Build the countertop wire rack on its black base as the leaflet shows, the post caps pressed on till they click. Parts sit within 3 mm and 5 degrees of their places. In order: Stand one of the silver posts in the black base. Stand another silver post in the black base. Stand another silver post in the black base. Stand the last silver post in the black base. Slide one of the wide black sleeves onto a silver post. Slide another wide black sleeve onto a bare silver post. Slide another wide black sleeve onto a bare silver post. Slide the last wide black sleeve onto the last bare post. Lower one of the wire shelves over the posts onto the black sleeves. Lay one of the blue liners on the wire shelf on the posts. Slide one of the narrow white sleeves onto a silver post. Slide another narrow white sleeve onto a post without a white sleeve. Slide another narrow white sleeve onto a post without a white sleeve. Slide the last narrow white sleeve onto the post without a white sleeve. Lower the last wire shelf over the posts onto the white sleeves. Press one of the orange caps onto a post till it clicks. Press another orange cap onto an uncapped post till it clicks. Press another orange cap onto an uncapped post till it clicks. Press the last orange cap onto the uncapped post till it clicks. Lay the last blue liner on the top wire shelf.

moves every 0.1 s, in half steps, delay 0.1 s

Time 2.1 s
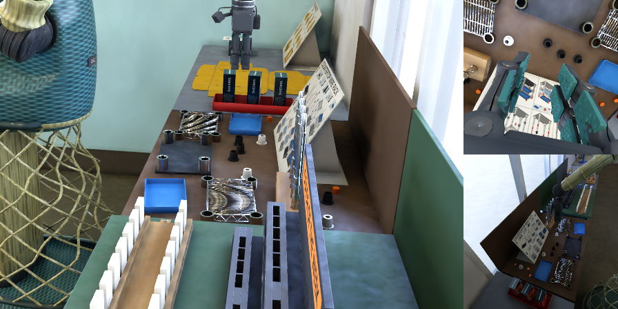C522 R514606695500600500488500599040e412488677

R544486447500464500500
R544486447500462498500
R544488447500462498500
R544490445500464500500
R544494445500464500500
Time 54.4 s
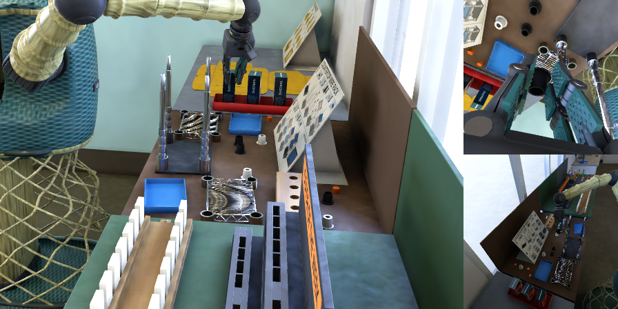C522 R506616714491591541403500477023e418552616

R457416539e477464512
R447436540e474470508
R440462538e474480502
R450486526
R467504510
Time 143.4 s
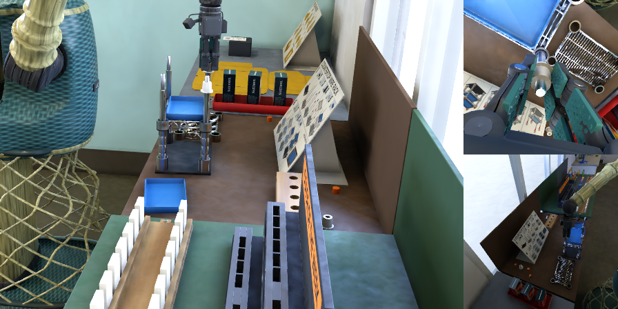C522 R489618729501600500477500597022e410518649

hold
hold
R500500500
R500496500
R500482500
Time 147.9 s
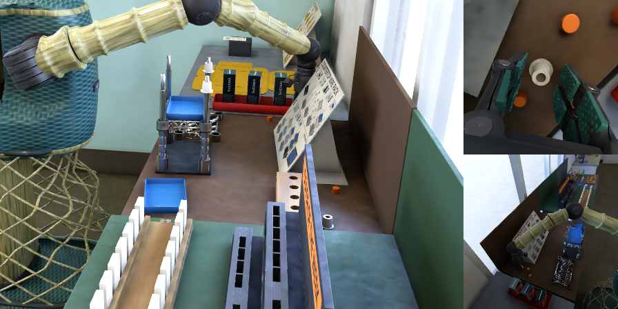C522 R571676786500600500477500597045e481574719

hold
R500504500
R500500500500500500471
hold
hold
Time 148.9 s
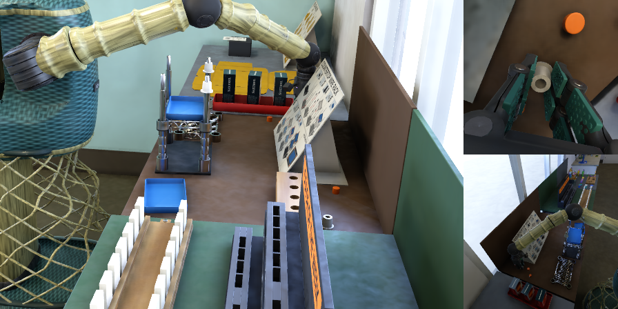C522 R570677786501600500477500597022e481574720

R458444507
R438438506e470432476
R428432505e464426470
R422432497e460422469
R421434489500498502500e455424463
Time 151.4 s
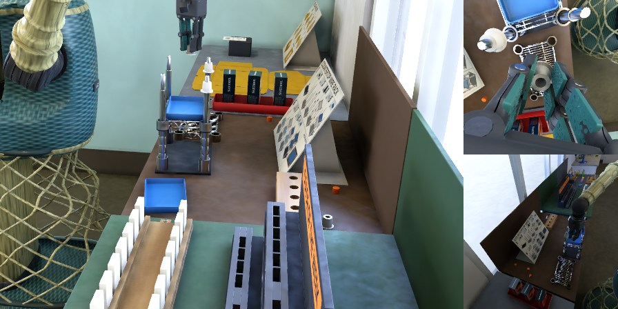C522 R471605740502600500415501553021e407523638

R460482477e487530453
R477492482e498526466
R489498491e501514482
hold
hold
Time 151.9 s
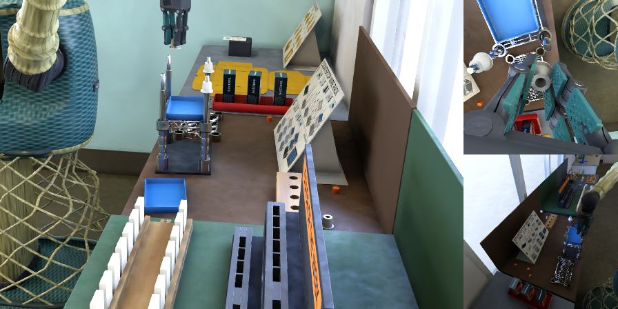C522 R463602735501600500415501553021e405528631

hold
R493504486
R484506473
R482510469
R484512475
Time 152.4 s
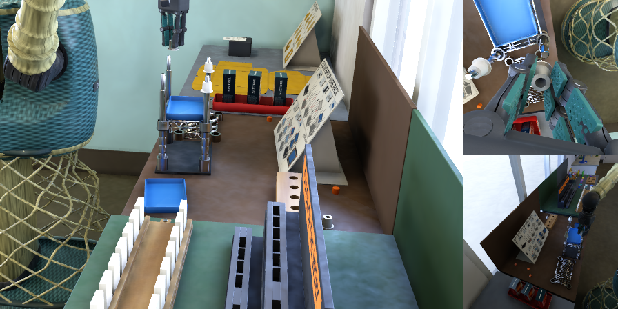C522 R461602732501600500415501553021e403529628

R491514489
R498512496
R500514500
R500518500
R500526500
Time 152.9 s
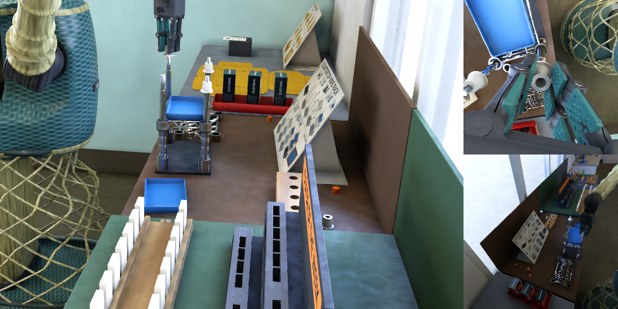C522 R459606728501600500415500553021e401531625

R500536502e516512495
R500538502
R500536500
R498526502
R498518502
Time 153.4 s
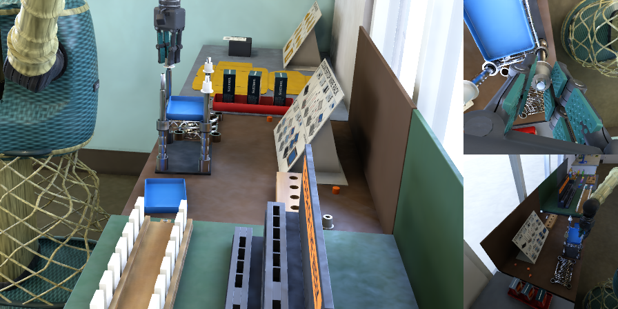C522 R459616728500600500415500553021e405533624

hold
hold
R500506500500500500519
hold
hold
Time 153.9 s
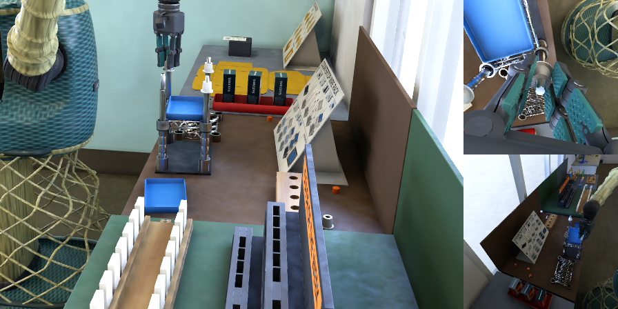C522 R459618728501600500415501553038e405533624

hold
R500494500
R500480502
R500464502
R500446500
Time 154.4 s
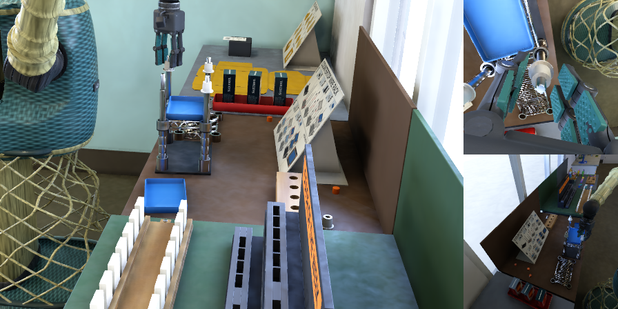C522 R459614728501600500415501553041e403533625

R500438498e484494497
R509450491
R525468480500500500505
R547488459500504500500
R562502442500508500500
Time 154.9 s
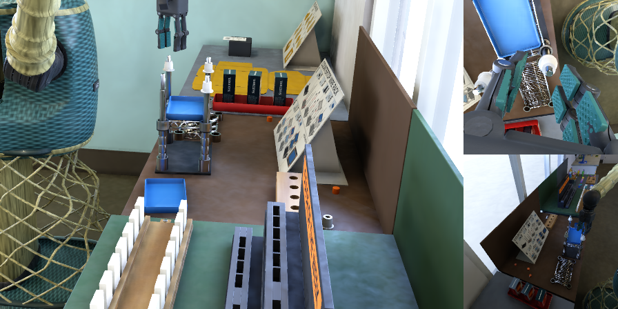C522 R464603723501600500416501554046e400534622

R572512433500512500500e510534473
R577520429500518500500
R577526429498522500500
R575528429498524500500
R573528429498524498500e513526485
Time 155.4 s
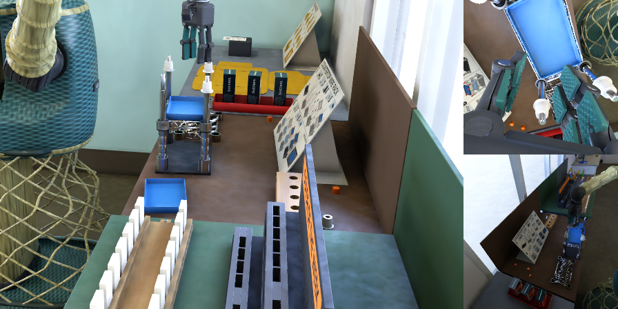C522 R485608704500600501426499567046e403541616

R573530429498522498500
R573534427500522498500
R573534429500524498500
R571534429498524498500e522522493
R571538427498524498500
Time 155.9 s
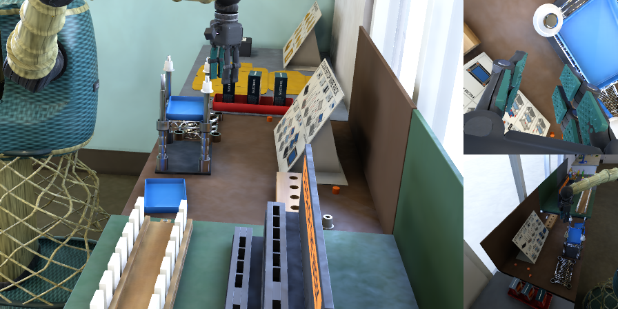C522 R502616685500600501441499581046e406546614

R569540427498524498500
R567540427498524498500
R565540427500524498500e526524496
R563544425500522500500e528528496
R563546423498522500500e530526500
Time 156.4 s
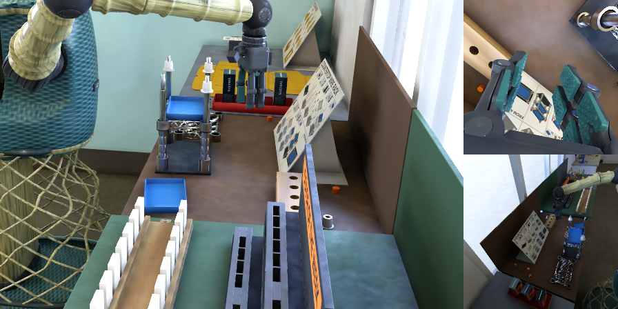C522 R522628663499600501462499592046e415554612

R563546423498524498500
R561546426498524498500
R559548426498524498500
R559550426498524498500e536530504
R559548426500524498500e538534503
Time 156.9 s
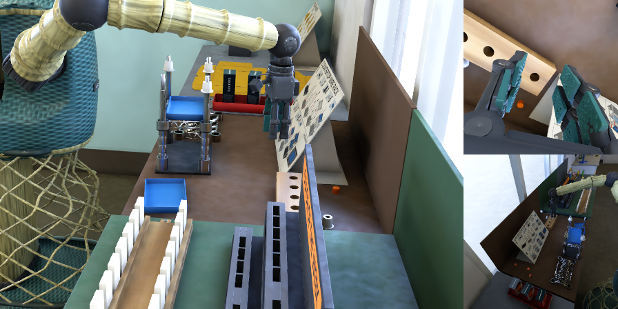C522 R539641641499600500484500599046e425561614

R559548424500524498500e541536507
R559548426498522498500
R559550426498518498500
R559550426498514498500
R557550426
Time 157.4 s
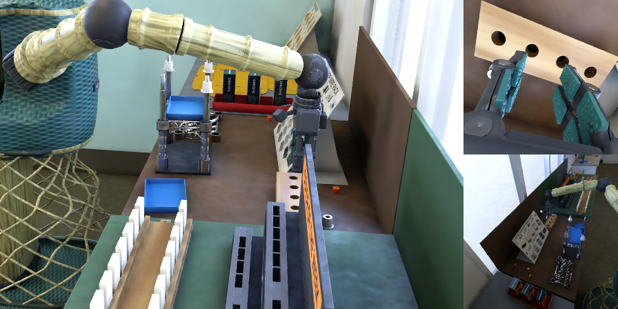C522 R555654620499600500502500600046e438572618

R557550428e553558518
R550546436
R541542449
R528532466
R517522483
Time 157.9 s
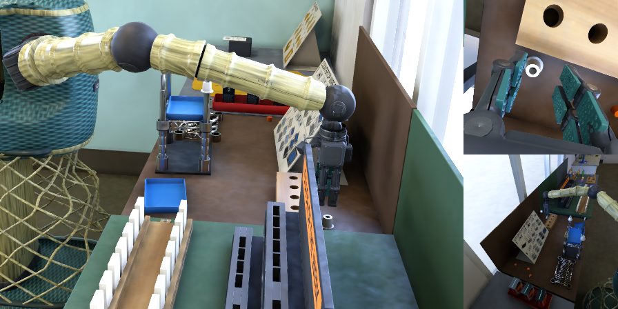C522 R566666605499600500503500600046e449584622

R510510493
hold
R500500502
hold
hold
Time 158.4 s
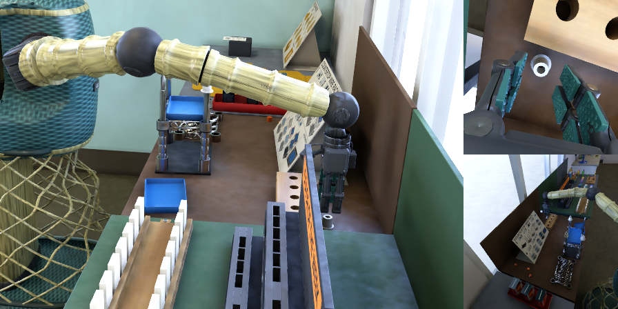C522 R568668603500600500503500600046e452587624

R500498502500502500500
R500506502
R500520502
R500534500
R500542500
R500538502
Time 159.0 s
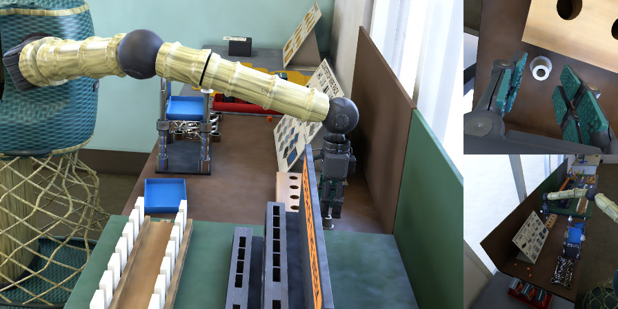C522 R568674603500600500503500600046e453590624

R500528502
R498514502
hold
hold
R500498500
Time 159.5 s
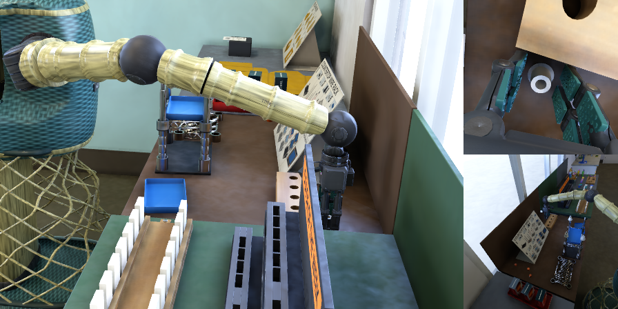C522 R568679603500600500503500600046e453591624

R500498500500500500471
hold
hold
hold
R500500502
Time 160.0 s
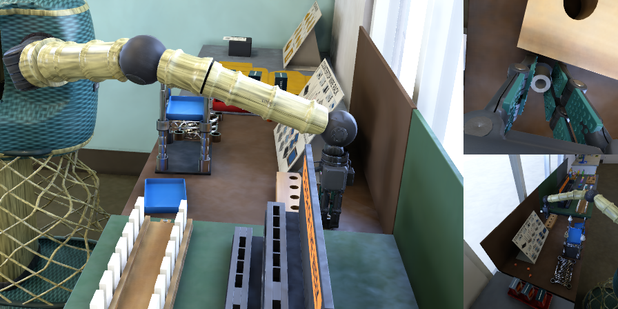C522 R568679603500600500503500600022e453591624

R500500502500500500492e496506496
R500490502
R498474500
R496450502
R494426506
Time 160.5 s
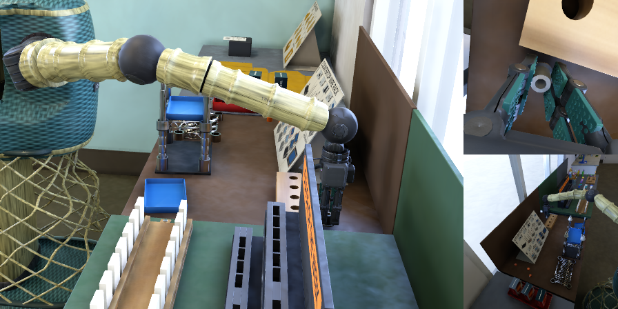C522 R568674603500600500503500600022e452589623

R487410511
R479404515e467452488
R469406520
R460412527
R448418534
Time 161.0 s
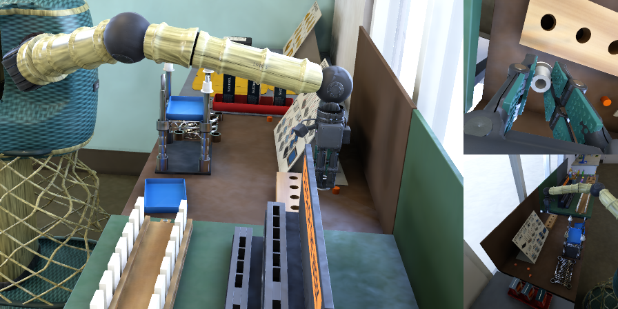C522 R561649607501600500503500600022e442575620

R441424540
R433432543e432456471
R427444547
R423454549
R421458552
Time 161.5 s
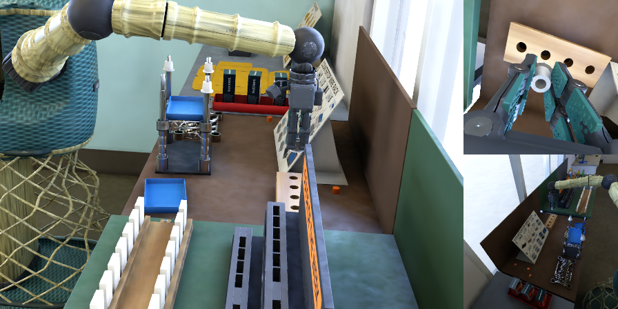C522 R543632619501600499504500600022e423562612

R419460554e428478471
R417464552e430486471
R419466554e434486476
R422464556e439486482
R424462559e443488484
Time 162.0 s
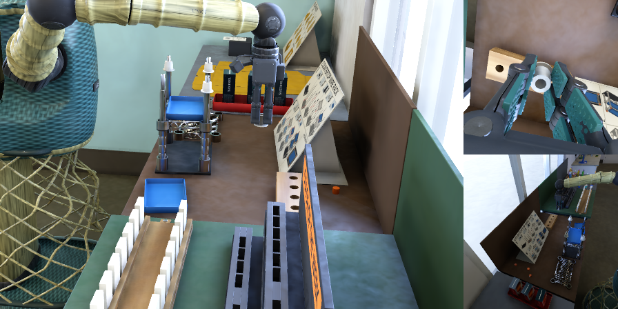C522 R523623632501600500503500600022e407557606

R424464561e447490486
R424466561e449488489
R424468561e451492489
R424466563e455498487
R424468563e464520478
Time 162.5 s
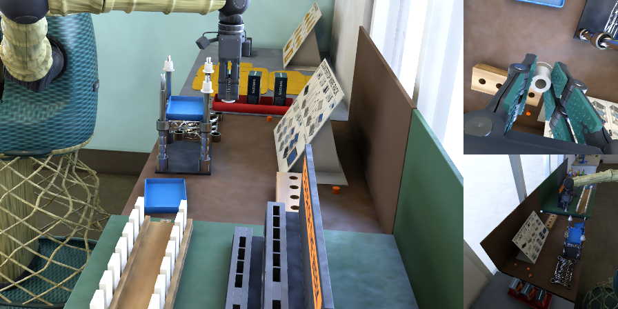C522 R500613650501600500503500600022e390555602

R424468561e474540470
R424470561e478538473
R424470561e483530479
R424470563e487526483
R428474557e485512489
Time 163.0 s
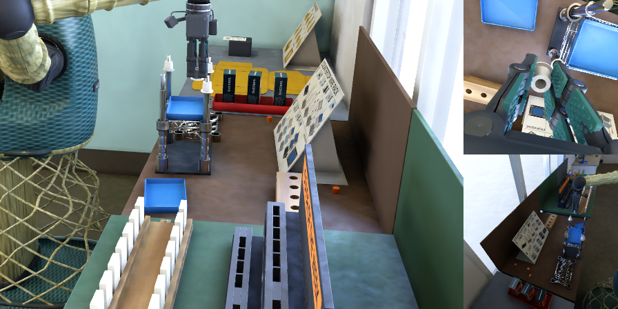C522 R479604667501600500503500600022e384563595

R437482548e491514491
R452490537e499520490
R468498524e499516492
R483500513
R492500507500500500500
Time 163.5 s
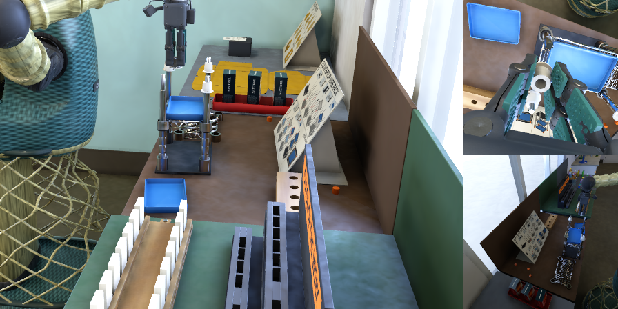C522 R467602675500600500503500600022e382566594

R498500504
hold
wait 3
R500500504
hold
hold
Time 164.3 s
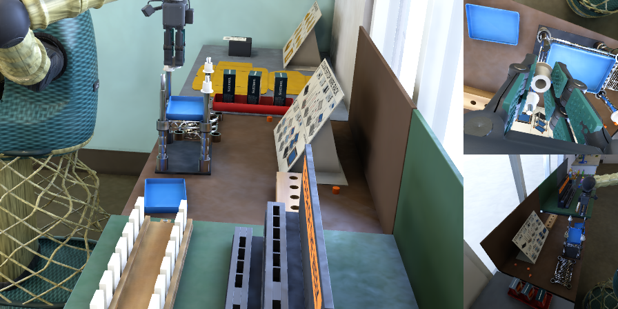C522 R467602676501600500503500600022e382566594

hold
R484504501
R468508500
R464512500e489534483
R470514502e499542482
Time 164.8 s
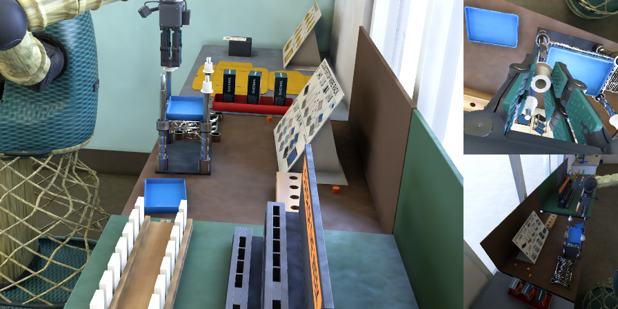C522 R463603676501600500503500600022e380570591

R486514501e501528488
R494514500
R498514502
R500518502
R500526500
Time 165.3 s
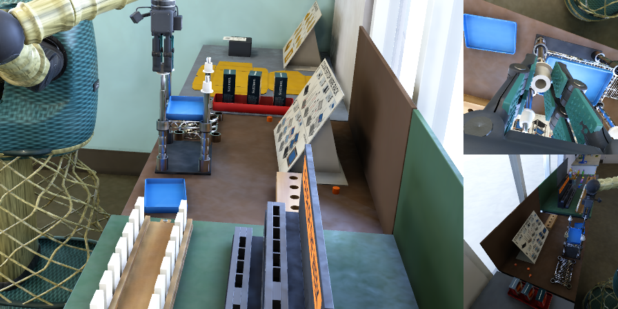C522 R460607676501600500503500600022e380575589

R500536500
R500538502
R500534502
R500526502
R500518502
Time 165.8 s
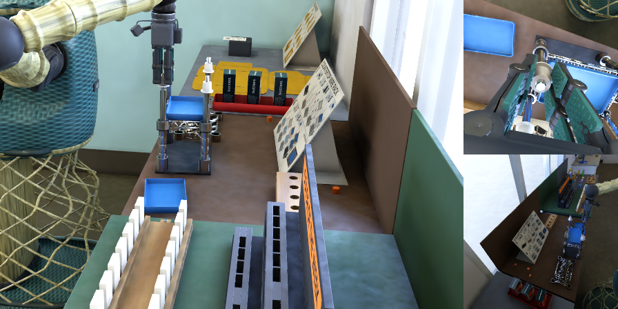C522 R460617676500600500503500600022e380578588

R500508502
hold
R500504500
hold
R500504500500500500518
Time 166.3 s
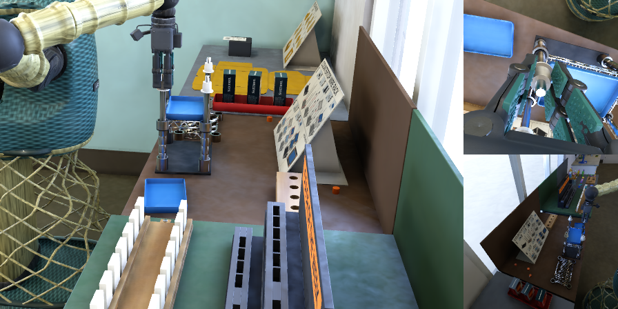C522 R460618676501600500503500600022e380579588

hold
hold
hold
R498494502
R500482502
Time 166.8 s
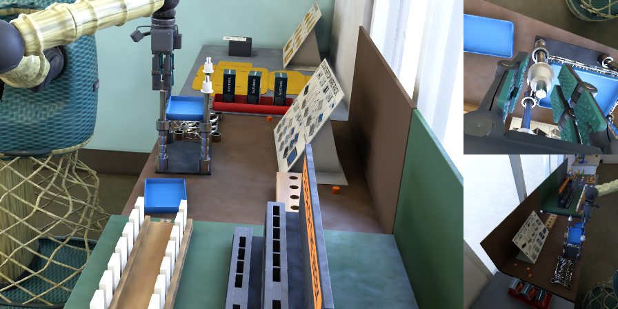C522 R460619676501600500503500600040e380579588

R500466502
R500450502e502484506
R498444502
R497454508
R493466519
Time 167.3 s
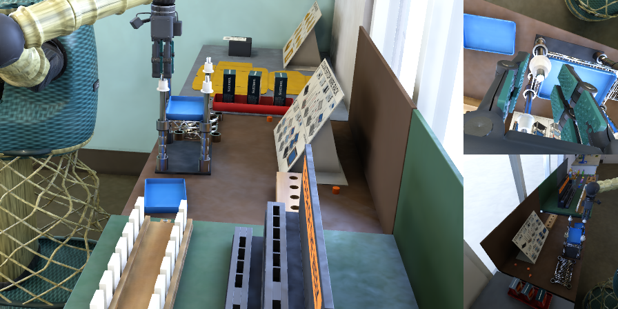C522 R459607676501600500503500600040e380574590

R487474541500504500500
R478474566500510500500
R472476586498520500500
R471480596498528500500e537436542
R473484600500534500500e549446543
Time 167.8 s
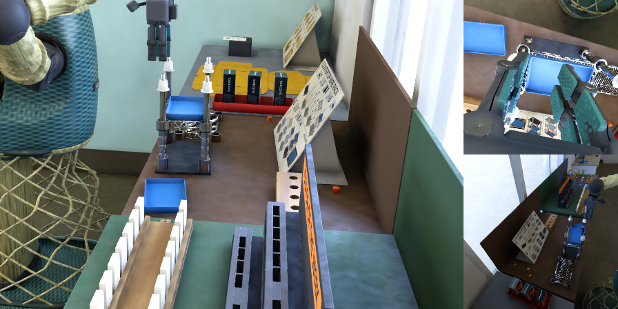C522 R454600692501600499515501599040e385559598

R477490600500536502500e544432553
R479496602500536502500e527408570
R481500606500536502500
R491508605500536502500
R503518602500536502500
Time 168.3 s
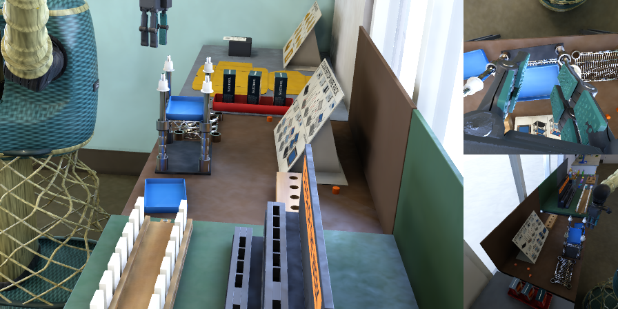C522 R448598720499600497546503589040e394535618

R517530595500536500500e547432593
R526540590500538500500e554446590
R540550583502538502500e558456592
R549556575502536502500e560464590
R555560566500536500500e562474588
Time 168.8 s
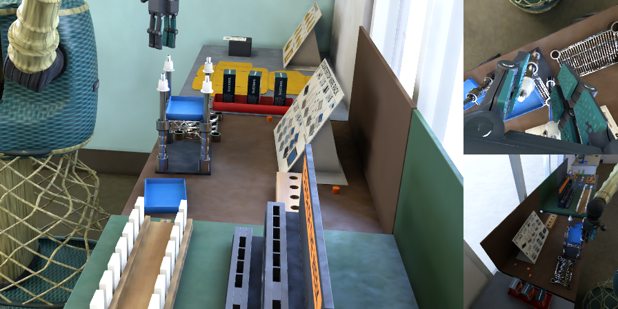C522 R455609744496600496574505567040e409519645

R558560562500536500500e562480588
R560562558500536500500e562488586
R562562558500536500500e562494586
R564562558502536500500e560500586
R564560558502536500500e558504586
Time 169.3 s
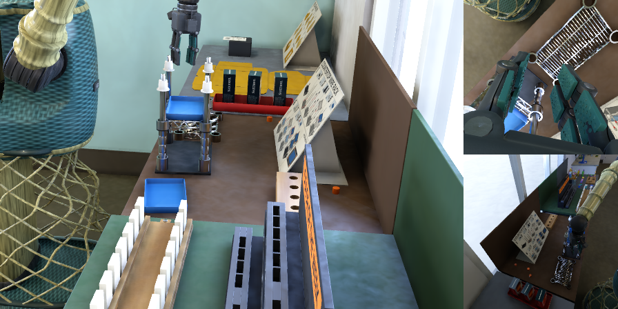C522 R471625761494600497592507539040e426516669

R564560558500536500500e558510584
R566560558500536500500e558518584
R566562556502536500500e558522580
R564560554502532500500e555526574
R555554546502522500500e549530565
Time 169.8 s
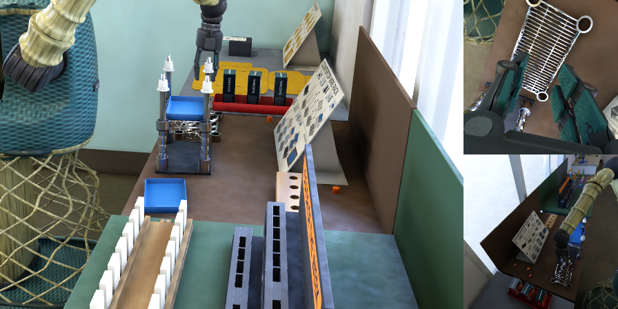C522 R489642777492600499599508506040e442521692

R547548535500514498500e539530549
R534536522e530524530
R521526511e519516517
R508514503e509506507
Re502500500
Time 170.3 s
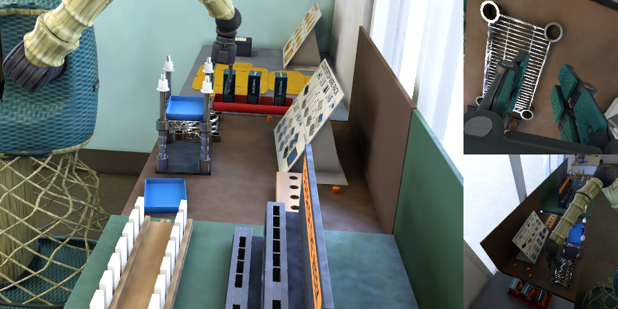C522 R498652784492600500600508497040e450527701

hold
hold
hold
hold
R499514492500500500478
R499530480
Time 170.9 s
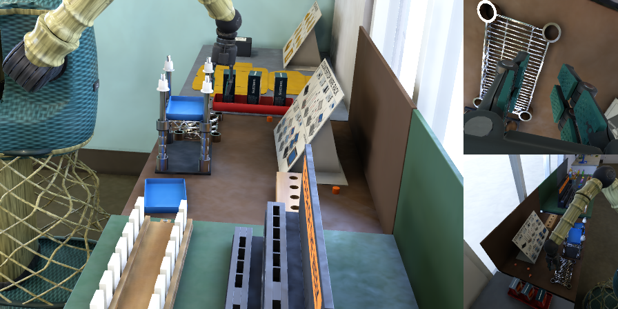C522 R498652784492600500600508497040e450527700

R500550466
R499564456e519522483
R499568454
R497562460
R498554472500500500500
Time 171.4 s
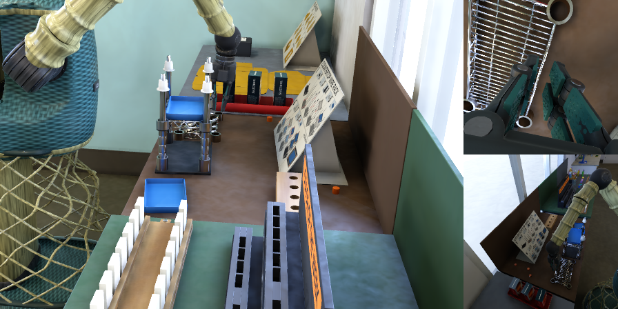C522 R498668773492600500600508497018e454532697

R499544482e518520499
R499534490
R500524496
R498512502
hold
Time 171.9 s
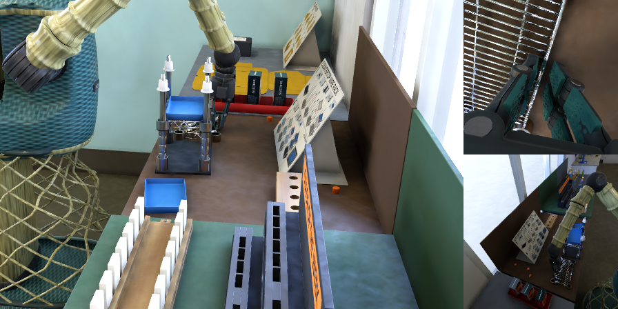C522 R498677770492600500600508497018e457535698

R500508502500500500482
hold
hold
hold
hold
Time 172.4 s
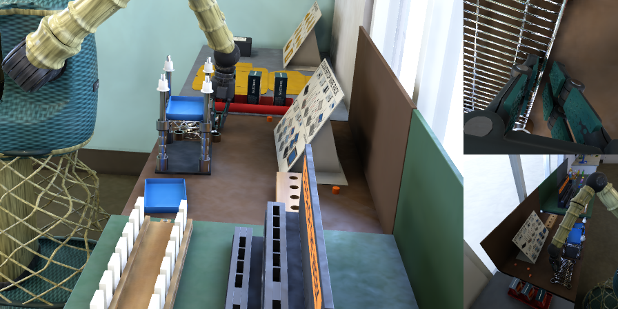C522 R498677770492600500600508497018e457535698

hold
hold
hold
hold
hold
R502488500
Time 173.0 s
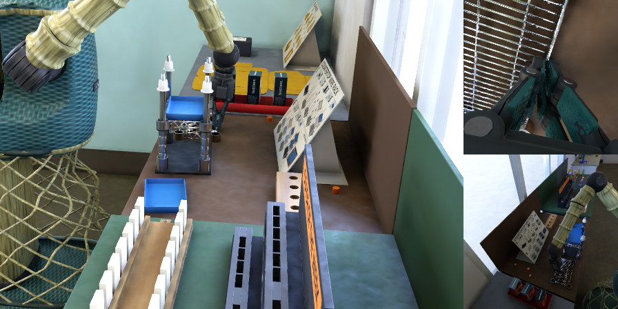C522 R498677770492600500600508498004e457535698

R502468500e487488487
R500440502e478478475
R498422500e470472472
R500406500e462466469
R500396500e458466467
